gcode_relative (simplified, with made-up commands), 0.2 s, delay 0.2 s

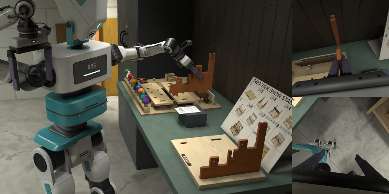R 180 -320 371, 0 0 -100, 0 -100 0, 128. L 362 614 196, 43 57 -70, 77 -63 -4, 12. Base. Camera 1194 -1008 786, -55 75 -37, 80 60 2

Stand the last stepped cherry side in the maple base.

T2 G91 G1 X29.2 Y-38.7 Z1.7 A0.0 B0.0 C0.0 S0.0
